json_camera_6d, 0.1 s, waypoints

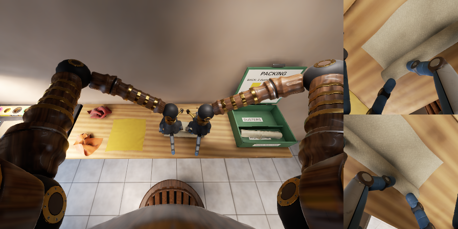R 169 125 901, 0 48 88, 99 10 -5, 39, tips 0 -28 178, 146 0 158, 0 30 179, -146 0 157. L -6 119 904, 0 47 88, 99 -10 5, 40, tips 0 30 179, 143 0 160, 0 -30 178, -145 0 159. Base. Head 0 56. Camera 871, 0 -56 -83
{"right": {"position": [0.169, 0.125, 0.901], "rotation": [0.109, -0.870, 0.481, 0.994, 0.097, -0.049], "gripper": 0.039, "thumb": [0.000, -0.028, 0.178], "index": [0.146, 0.000, 0.158], "middle": [0.000, 0.030, 0.179], "ring": [-0.146, 0.000, 0.157]}, "left": {"position": [-0.006, 0.119, 0.904], "rotation": [-0.109, -0.875, 0.473, 0.994, -0.097, 0.049], "gripper": 0.040, "thumb": [0.000, 0.030, 0.179], "index": [0.143, 0.000, 0.160], "middle": [0.000, -0.030, 0.178], "ring": [-0.145, 0.000, 0.159]}, "base": [0.000, 0.000, 0.000], "head": [-0.001, 0.978]}

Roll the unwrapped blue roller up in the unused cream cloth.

{"right": {"position": [0.169, 0.112, 0.912], "rotation": [0.112, -0.869, 0.482, 0.994, 0.097, -0.057], "gripper": 0.042, "thumb": [0.000, -0.031, 0.180], "index": [0.146, 0.000, 0.157], "middle": [0.000, 0.030, 0.179], "ring": [-0.146, 0.000, 0.158]}, "left": {"position": [-0.006, 0.107, 0.916], "rotation": [-0.112, -0.873, 0.475, 0.994, -0.097, 0.056], "gripper": 0.043, "thumb": [0.000, 0.033, 0.180], "index": [0.147, 0.000, 0.156], "middle": [0.000, -0.029, 0.178], "ring": [-0.147, 0.000, 0.157]}, "base": [0.000, 0.000, 0.000], "head": [0.006, 0.976]}
